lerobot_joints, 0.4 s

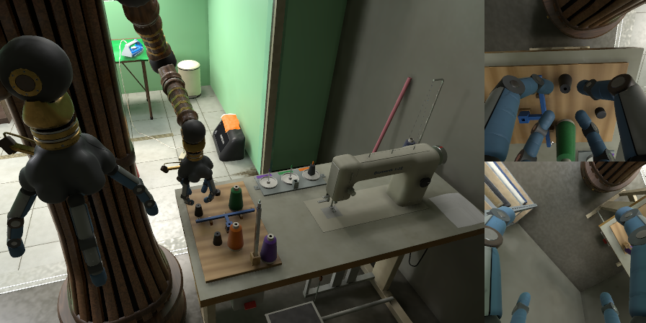R joints 23 85 -83 95 85 -97 -18, 678 -3 553, 0 0 -100, 0 100 0, 195, tips 0 -110 179, 109 0 179, 0 109 179, -109 0 179. L joints -23 -47 22 126 16 -82 39, 215 349 113, 0 0 -100, -83 -56 0, 59, tips 0 39 179, 39 0 179, 0 -39 179, -39 0 179. Torso joints 660. Base. Camera 1165 37 1010, -71 37 -60, 45 89 3
{"right_j1.pos": 23.3, "right_j2.pos": 84.6, "right_j3.pos": -83.4, "right_j4.pos": 95.4, "right_j5.pos": 85.1, "right_j6.pos": -97.1, "right_j7.pos": -18.4, "right_grip.pos": 100, "right_thumb_x.pos": 0.0, "right_thumb_y.pos": -109.6, "right_thumb_z.pos": 178.9, "right_index_x.pos": 109.4, "right_index_y.pos": 0.0, "right_index_z.pos": 179.0, "right_middle_x.pos": 0.0, "right_middle_y.pos": 109.4, "right_middle_z.pos": 179.0, "right_ring_x.pos": -109.4, "right_ring_y.pos": 0.0, "right_ring_z.pos": 179.0, "left_j1.pos": -22.8, "left_j2.pos": -46.9, "left_j3.pos": 22.0, "left_j4.pos": 126.3, "left_j5.pos": 15.8, "left_j6.pos": -81.7, "left_j7.pos": 38.8, "left_grip.pos": 30, "left_thumb_x.pos": 0.0, "left_thumb_y.pos": 39.0, "left_thumb_z.pos": 178.6, "left_index_x.pos": 38.8, "left_index_y.pos": 0.2, "left_index_z.pos": 178.7, "left_middle_x.pos": 0.2, "left_middle_y.pos": -39.3, "left_middle_z.pos": 178.5, "left_ring_x.pos": -38.5, "left_ring_y.pos": -0.5, "left_ring_z.pos": 178.9, "t1.pos": 660.2, "forward.pos": 0.0, "left.pos": 0.0, "turn_left.pos": 0.0}

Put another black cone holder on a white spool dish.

{"right_j1.pos": 23.3, "right_j2.pos": 84.6, "right_j3.pos": -83.4, "right_j4.pos": 95.4, "right_j5.pos": 85.1, "right_j6.pos": -97.1, "right_j7.pos": -18.5, "right_grip.pos": 100, "right_thumb_x.pos": 0.0, "right_thumb_y.pos": -109.6, "right_thumb_z.pos": 178.9, "right_index_x.pos": 109.4, "right_index_y.pos": 0.0, "right_index_z.pos": 179.0, "right_middle_x.pos": 0.0, "right_middle_y.pos": 109.4, "right_middle_z.pos": 179.0, "right_ring_x.pos": -109.4, "right_ring_y.pos": 0.0, "right_ring_z.pos": 179.0, "left_j1.pos": -22.7, "left_j2.pos": -46.0, "left_j3.pos": 21.4, "left_j4.pos": 122.5, "left_j5.pos": 15.3, "left_j6.pos": -78.9, "left_j7.pos": 38.2, "left_grip.pos": 25, "left_thumb_x.pos": 0.0, "left_thumb_y.pos": 34.0, "left_thumb_z.pos": 178.6, "left_index_x.pos": 33.8, "left_index_y.pos": 0.2, "left_index_z.pos": 178.7, "left_middle_x.pos": 0.2, "left_middle_y.pos": -35.3, "left_middle_z.pos": 178.5, "left_ring_x.pos": -33.5, "left_ring_y.pos": -0.5, "left_ring_z.pos": 178.9, "t1.pos": 660.1, "forward.pos": 0.0, "left.pos": -0.1, "turn_left.pos": 0.0}
